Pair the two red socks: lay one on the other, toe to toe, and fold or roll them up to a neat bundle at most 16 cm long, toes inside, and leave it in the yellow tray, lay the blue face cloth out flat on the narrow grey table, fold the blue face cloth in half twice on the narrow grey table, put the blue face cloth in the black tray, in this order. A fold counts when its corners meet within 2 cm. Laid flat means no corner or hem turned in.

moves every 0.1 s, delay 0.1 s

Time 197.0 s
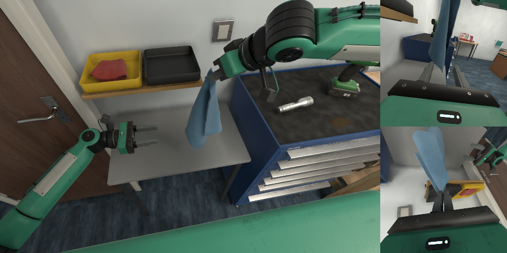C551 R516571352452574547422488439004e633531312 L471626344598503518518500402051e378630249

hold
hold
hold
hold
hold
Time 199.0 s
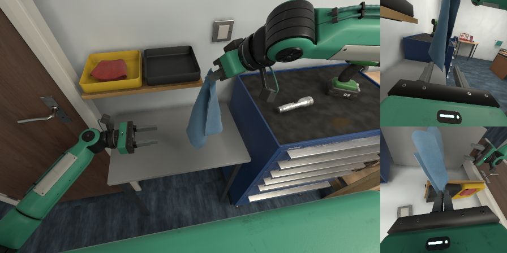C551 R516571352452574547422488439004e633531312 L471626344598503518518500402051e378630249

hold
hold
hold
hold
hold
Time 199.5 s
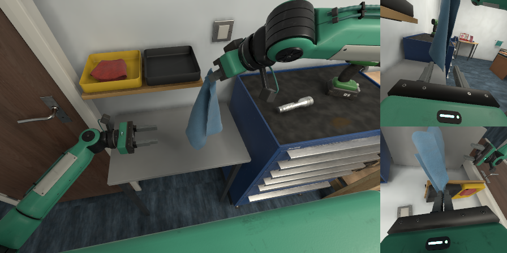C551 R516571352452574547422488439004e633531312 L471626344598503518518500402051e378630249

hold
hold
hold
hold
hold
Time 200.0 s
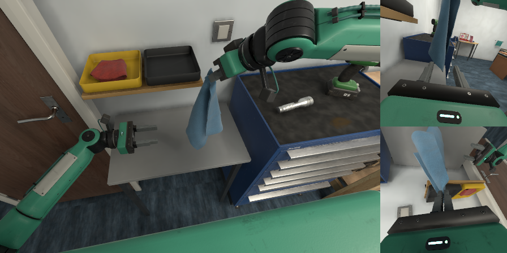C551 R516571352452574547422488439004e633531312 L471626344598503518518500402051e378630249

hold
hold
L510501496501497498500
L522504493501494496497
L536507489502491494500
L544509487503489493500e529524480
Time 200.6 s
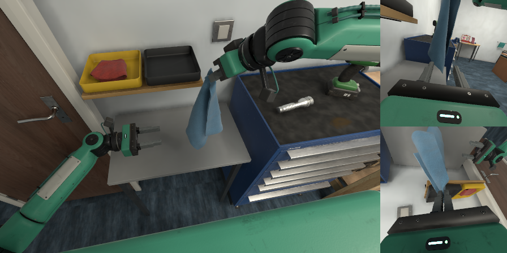C551 R516571352452574547422488439004e634531312 L476627343598500522522500402047e381633247

L548510485503487492500
L548510486503486492500
R500499499 L546509489503488493500
L541506495502490494500
L533502506501493496500e535512500
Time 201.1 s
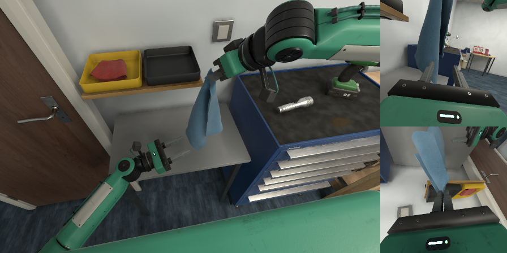C551 R516571353452574547422489439004e633531312 L500632337589486543543501410048e401647234

L525498516e523505517
L521496519e516501525
L521495517e515500524
L521494514e514499522
L520494511e513499520
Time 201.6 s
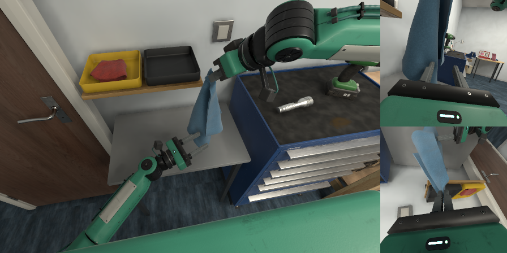C551 R516571353452574547422488439004e633531312 L515632344586483548549500413048e415650241

L513496507500499500500e508499514
L507498503500499500480
L501499503
L497499504500500500460
L495499505500500500472
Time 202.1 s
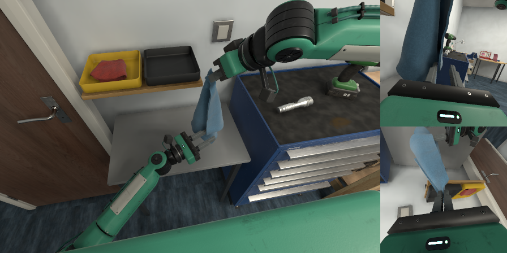C551 R515571353452574547422488439004e633531312 L522630349586483548549500413028e419650247

L495499505
L497499503
hold
L499499499
hold
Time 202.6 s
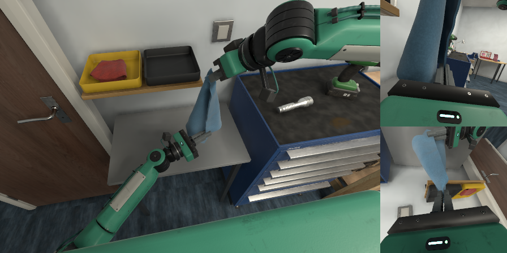C551 R516571353452574547422488439004e633531312 L520631351586483548549500413003e419650248

hold
hold
hold
R499502496497504501500 L493497496500503502500
R499507493493509504500 L485495492499506505500
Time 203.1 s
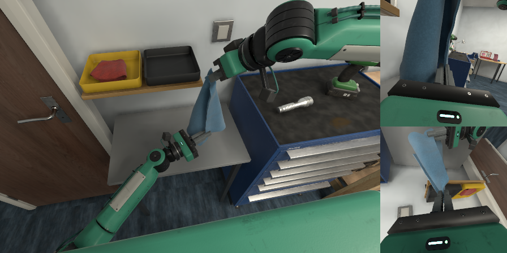C551 R516571353452574547422488439004e633531312 L520631351586483548549500413003e419650248

R498514490487515507500 L473493487497509509500
R498519487481521510500e497504504 L463492482497512513500e431466524
R499522485478525512500 L457490479496515516500
R499523484477527513500 L455489477496517516500
R500525483477527513500 L455489477496517516500
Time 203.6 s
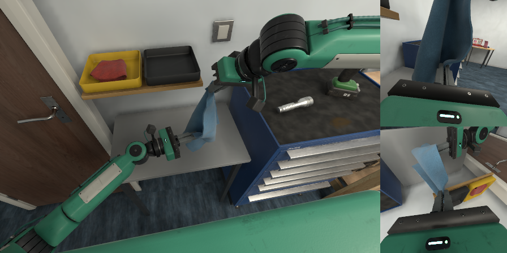C551 R516579348455579541411464472004e633533314 L506627344594502533533503406003e391636257

R500525483477527513500 L456489477496516517500
R501526484476528513500 L457490477496514518500
R500527484476528513500e503514500 L459491477497510519500e463458504
R500528482476528513500 L462492477500503521500e463456498
R501528481477527512500 L467492477503496522500e465457492
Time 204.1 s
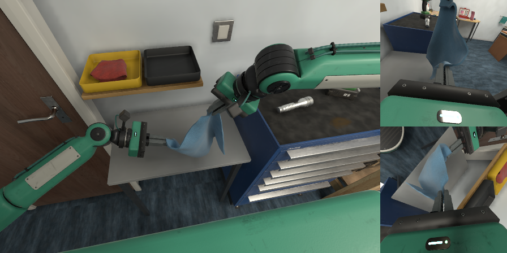C551 R516594340452583528425445536004e634541314 L483623333594534508508502400003e367614260

R502531480476528513500 L469493476505491524500e469459489
R502532481477528513500 L472493476506488525500e476466489
R502532482478527513500 L474496478506488524500
R502534484479525511500 L475500481506488523500
R501538488483520507500 L479511487505490520500
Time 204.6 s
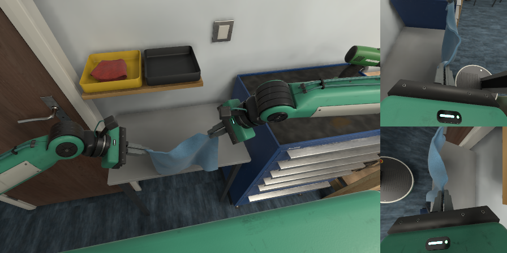C551 R516610331444581518469459586004e638552311 L466620321569568526520516403003e352595254

R500541494490514502500 L486523494502493515500
R499545501496508497500 L492536501500495511500
R499546508499505494500 L496543508499497509500
R497542517501504494500e481515519 L496542517499497507500
R495536526501503495500e479513519 L495537527500496505500
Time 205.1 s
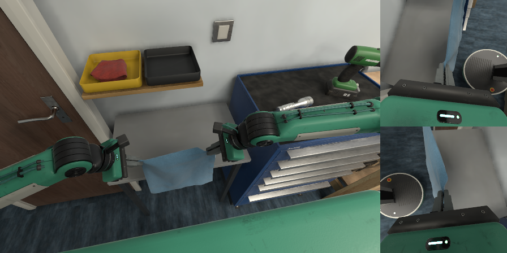C551 R516633330447583517491474596004e635565314 L459634319544582535526526407003e354598254

R494531536502503496500e479512518 L493532536501496504500
R493528542502504497500e478510518 L492528542501496504500
R493527544502505497500e477510518 L492526545501496503500
R492527545502505497500e475511518 L492526546502495503500
R492525546503505498500e476511516 L491526545502495503500
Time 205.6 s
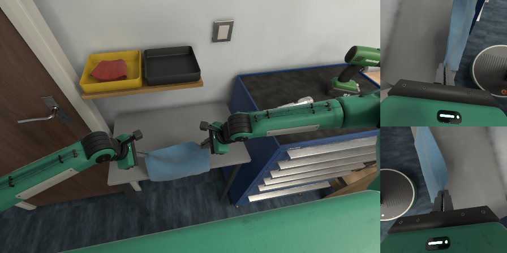C551 R513651349454586523496472596004e624571323 L456652339535586538530528409003e361605262

R492523545503505499500e475511515 L491524545502495503500
R493522545504506499500e474512514 L492521546503495502500
R493520544504506499500 L492519545504494501500
R493519545504506500500 L492518545504493501500
R492518544504506500500 L491518545504493501500
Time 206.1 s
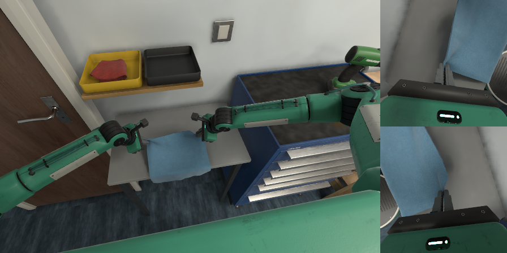C551 R508664374459586531504468595004e611577331 L452665363528586543537532413003e371610272

R492517544504507500500 L492517545504493501500
R492516543504507501500 L492516543504493501500
R494514539503507501500 L492513540504493500500
R494511536503507501500e472510508 L493510536503493500500
R494508533502507502500e473508507 L494508533502493499500
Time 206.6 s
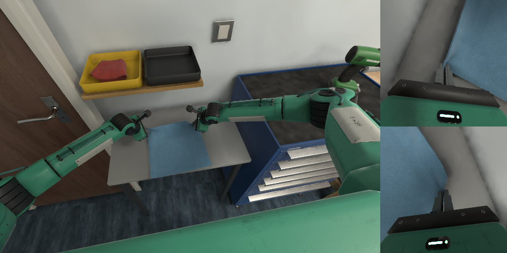C551 R504674397462584540515463592004e597585335 L448675386521583551546537420003e383614281

R495506529501507502510e476508505 L494506530502493498510
R497505526501506502508e479507504 L493504526502494498500
R499503523501504501516 L493502522501496499522
R504498520500501501500 L490498517500500499500
R507494517498497501500 L487495513499503498500
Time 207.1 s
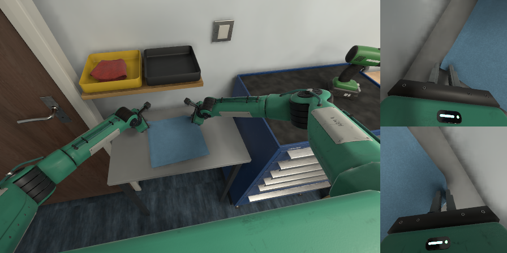C551 R502678412465582545526462589017e586588337 L444679402518582555555538426030e392614289

R511493511495493501500 L487491508497507496500
R512489503493490500505 L492489500495511494506
R510489485491488497500 L502489484494514493500
R507491467490486494505 L513491468493516492504e487497493
R505493454489486492500e509488501 L519494456491517493500
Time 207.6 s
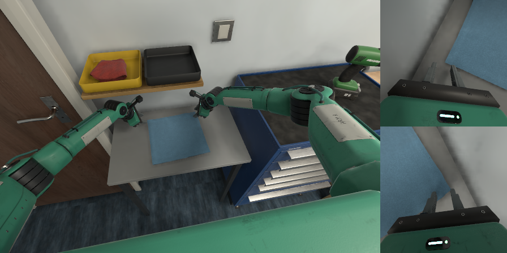C551 R507675415460586532513471595035e587585338 L440675403532583545546528416036e390610291

R505496449487487490500 L521495452489516495500
R503498448487488488500 L521498451487514499500
R503500450487489488500 L518500453485512503500
R502500462490492491500e493496504 L513500464488508504500
R501500474493495494500e494495503 L508499475491505503500
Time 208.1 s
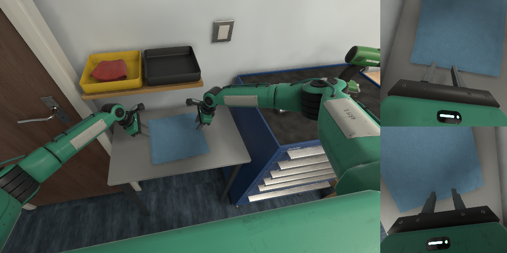C551 R509673391473596504487493599040e591579339 L450674380545587517523507403040e384610287

R500499486 L504499487
L501499495498501501500
hold
hold
hold
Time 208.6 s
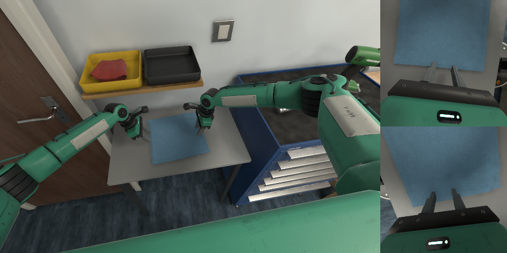C551 R509673384478597497483499598040e591577339 L452674374543590508518500402040e384609287

hold
R501499499500499499500 L501499499
hold
R500499499500500500500 L501499499
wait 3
R501501506500497500500 L502501500500497500500
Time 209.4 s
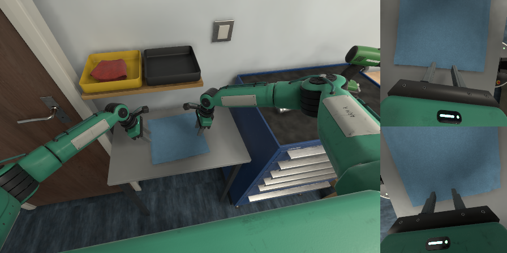C551 R509673384478598496482500598040e590577339 L452674374543590508518500402040e384609287

R502504513500493500500 L504504502500493500500
R502511515500492500500 L505510502500492500500
R502515512500493500500 L505515502501494500500
R501515507 L503516501501496500500
R500512501 L501512499
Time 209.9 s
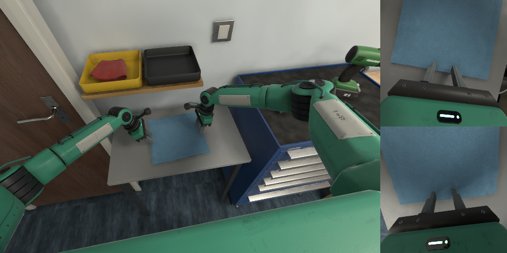C551 R510679390479598493471500596040e586582339 L454679375542590512528500404040e386611287

L500505498500500500500
R501501499
L500501499
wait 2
R500502499 L500502499
R500502499500500500490 L500502499500500500490
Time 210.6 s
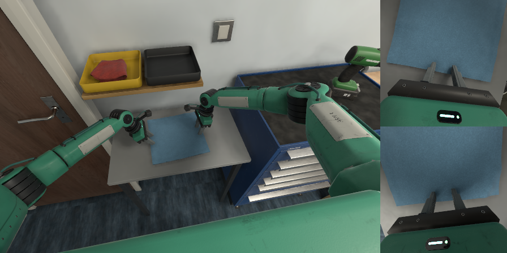C551 R510681391479598494471500596040e584584340 L454681375542590513529500404040e387613287

R501502497 L501502498
R501502495500500500490 L501502496500500500490
R502503494 L501502495500500500490
R502502494500500500490 L501502494499500500490
R502502493 L502503494499500500490
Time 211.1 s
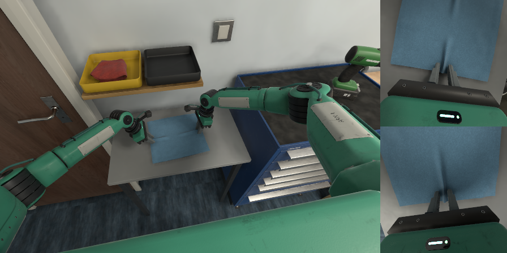C551 R510681390479597494471500596012e585584340 L455681374543590513529500404018e387613286

R502503494500500500495 L502503494500500501491
R502503494500500500495 L501502494500500501494
R502502494 L501503494
R502503495 L501503495
hold
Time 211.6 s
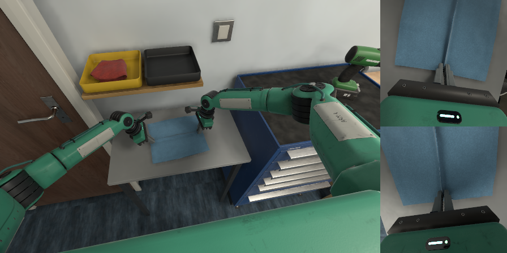C551 R511681388478597494471499596005e587583339 L455681373542590513529501404005e386613285

R501503497499500499490
L501503498499501500490
hold
R501503498500500500500
hold
R501503498501500500500
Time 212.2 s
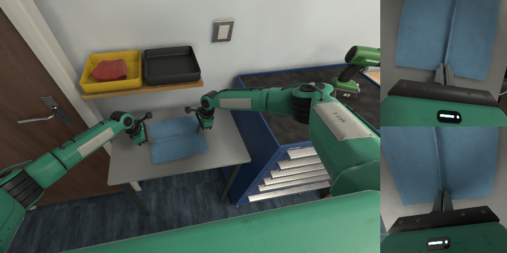C551 R511681388479598494471500596004e587583339 L455681373542590513528500404004e386613285

R501502498505500501500
R501501498509500503510
R501500499513500504503
R501499499514500504500
R500499500510500503497
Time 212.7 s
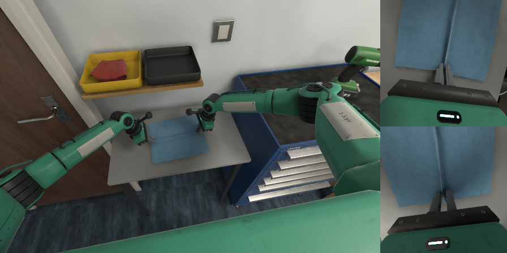C551 R511680388475597506471487595013e592582338 L455681373542590513528500404004e386613285

R499499502503500501508
R500501502494500498500
R500503501488500496500
R500503500486500496500e478504505
R500503499488501497500
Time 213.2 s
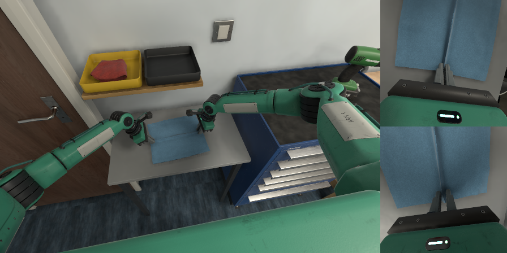C551 R511680389476597505471488595013e591582338 L455681373542590513528500404004e386613286

R500502499493500498500
R500502498497500499500
hold
hold
hold
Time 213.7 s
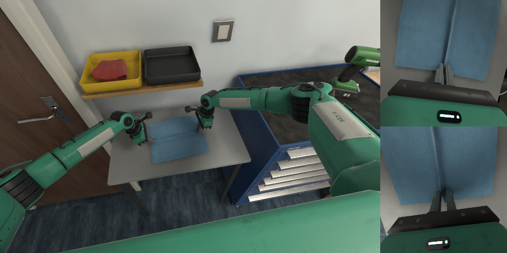C551 R511681389479598494471500596013e586583340 L455681373542590513528500404004e386613286

hold
R500502498500500500495
R501502497
R501502496
R501502495500500500495
R501502495
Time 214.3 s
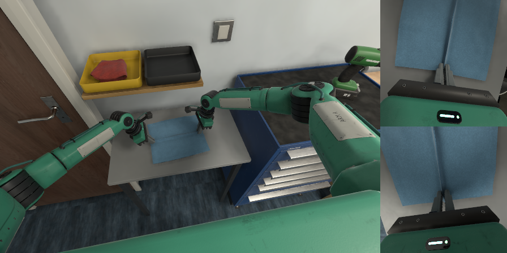C551 R511681388479598494471500596004e586583339 L455681372542590513528500404004e386613285

R501503497
hold
hold
R501498494501500500500 L501499494502500500500
R502492489503500500500 L502493490504500501500
R503483483507500501500 L503483484507500501500
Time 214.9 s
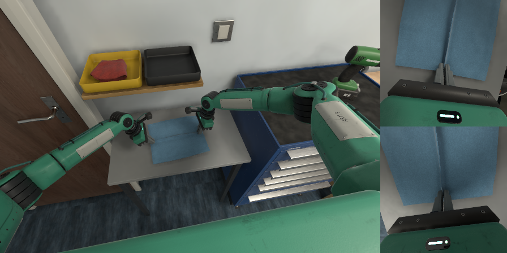C551 R511680386478598495471498596004e587582339 L456681371542590515528502404004e385613284

R505474477510501502500 L503474479509500502500
R506469468510501502500 L504470473509501502500
R506467463508502502500e530477492 L506468468508502501500
R507467458505503502500e530478490 L507468463506504501500
R508467454503505501500e527482489 L507468459503505501500
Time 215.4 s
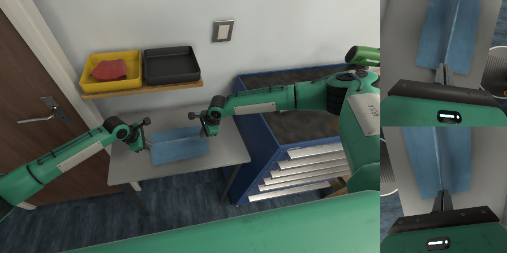C551 R514666372475596511474482595004e603572336 L458667358540588527527517405004e374611275

R509468450501505501500e527486487 L508469456501505501500
R509471448500505501500e524489487 L508471454500505501500
R509479447498504501500 L509479451499505501500
R509489446496503500500 L510489449496503500500
R509501447494501499500 L510501449493502499500
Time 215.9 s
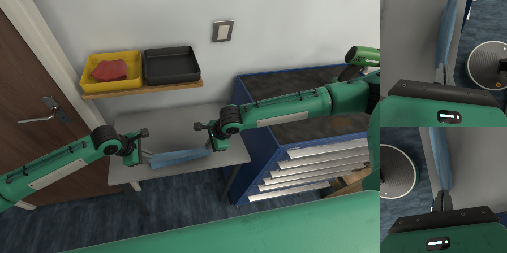C551 R519652345475596514482482597004e617565329 L462653334540588525518519404004e364606266

R508511453492500498500 L508511453492501499500
R506522466491500498500e499510500 L506522466491501498500
R503529483490500498500 L503529484491500498500
R499529505491500499500 L499530505491500498500
R496526522492500499500 L496526522492500499500
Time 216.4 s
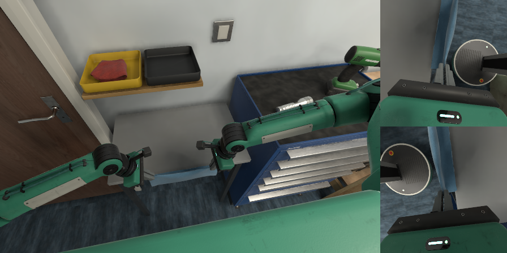C551 R522662328478597499482497598004e619569328 L465662318543590511518504402004e363610260

R494520536494500499500 L493519536494500499500
R493513544496500499500 L492513544496500499500
R492510546496500499500 L491510546496500499500
R492509545495501499500e474506513 L491509546495500500500
R493509543493501499500e471509513 L492509543493500499500
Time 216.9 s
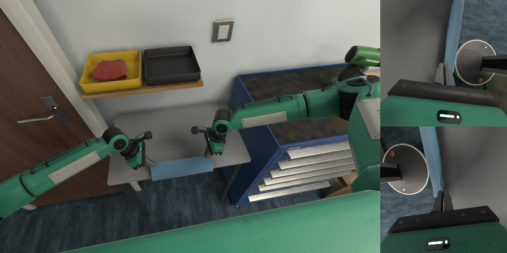C551 R518671349479597489482508598004e610573332 L461672339545589501517492402004e370612269

R493509541492500498500e469512512 L493509541492500499500
R493509539490500498500e467516510 L493509539490500499500
R493508539490500498500e462516510 L492508539489499498500
R494508537490500498500 L493507538490499498500
R494507534492500498516 L493506535492500499516
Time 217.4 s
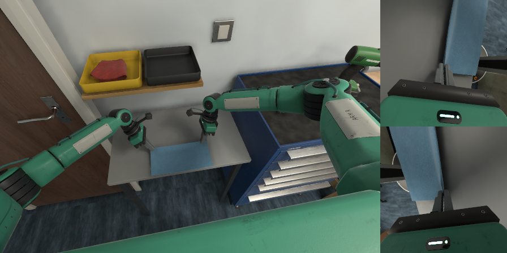C551 R514676371482594472482525595004e593579338 L457677361548586485517474405004e384611286

R496504528497501499500 L494503528497500500500
R499499521504501500500 L494499521504500502500
R502494516516501502500 L492494514516500504500
R504490510525502504506e533480497 L493489510525502506506e474496486
R503489496526509506500e542477493 L497490503526509509500e475494487
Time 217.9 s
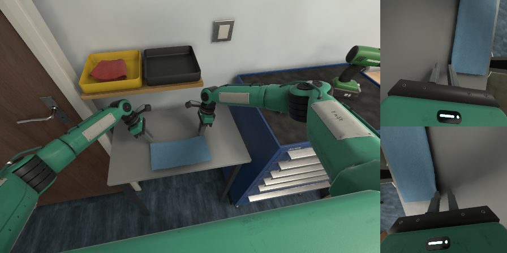C551 R513677384481596480484517597026e584582339 L454677373545589493517483403026e393609293

R501490480522516508509e543484489 L504492498523516512510e486492495
R498495462515523511500e544506480 L511496492516523516500
R495496451509528513510e545527470 L515498488510528519509
R494497446506531514500e539538466 L518499486508530521500
R494496448506532513505 L518499486507530520506
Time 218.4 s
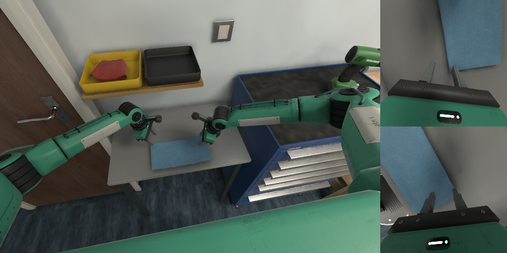C551 R512673368466592520521487597045e608580331 L458675371522597510477515404045e386605293

R488497453505533512500 L521498488506531518500
R482497462504535511500 L524497491505532516500
R473498474502537509500 L529498496503535512500
R468498482501539508500e459549494 L534498500501537510500
R465498487500538507500 L535498501501537508500
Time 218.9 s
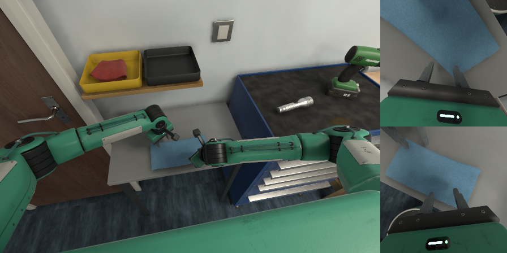C551 R503672348470583547577491564050e612604317 L471674367500599514423509437051e396599303

R466498489499535506500 L534497501501535507500
R474498491499527504500 L525497500500526505500
R483498493500519502500 L518497500500517503500
R492499496500510501500 L508499499500509501500
hold
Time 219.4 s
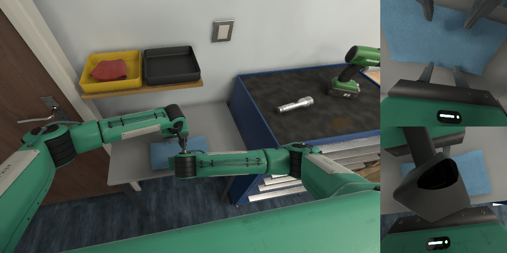C551 R490671344490582556598500519050e589623314 L485673368497599515402500481051e409596310

L500499499
L501498499500500500500
R499500499 L500499499
R497503499e497499502 L499503499
R496508498e495500501 L499508499
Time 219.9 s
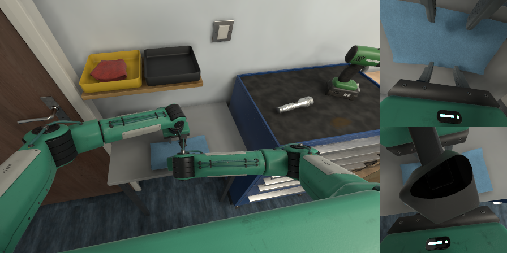C551 R489671344490582556598500518050e588624314 L486673368497599515402500482051e410595310

R496513498 L500513498
R497516498 L500517498500499500500
R499514499 L499515498
R500510499 L500510499
R500506499 L500505499
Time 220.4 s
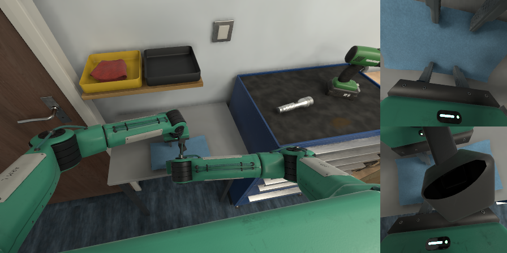C551 R488678343490582556598500518050e586625313 L485681368497599515402500481050e411599309

hold
hold
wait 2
R500501500 L500502499
R500501500500499500490 L500502499500500500490
R502501500 L502502499
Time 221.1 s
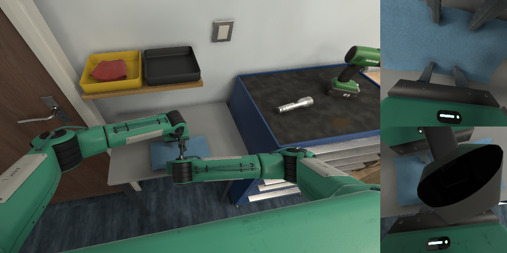C551 R488680344490582556598500518048e586626312 L485681368497599515402500482050e412600309

R503502501500500500490 L503502500500500500490
R504502501 L504502500
R505502501500500499490 L504503500500500500490
R505502501 L504503499
R505502500500500500490 L503502499500500500490
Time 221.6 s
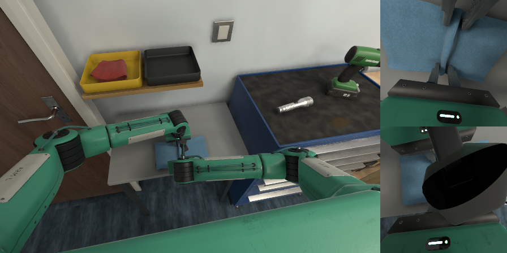C551 R489680344489582557598500519020e587626312 L487681369498599515402500481022e414600310

R505502501 L504502500500500500490
R505502501500500500494 L504503500500500500493
R505503501500500499494 L504503500500500500493
R504503500 L503502499500500500494
L502502499500500500494
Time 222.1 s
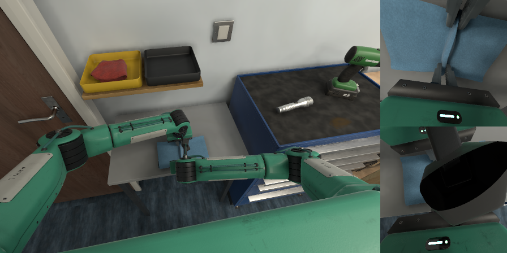C551 R491680345489581557598500519008e589625312 L489681369497599515402500481010e415600311

L501503499500500500495
R502503500
hold
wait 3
R503497498 L500497497
R504490495499499499500 L500490494500498499500
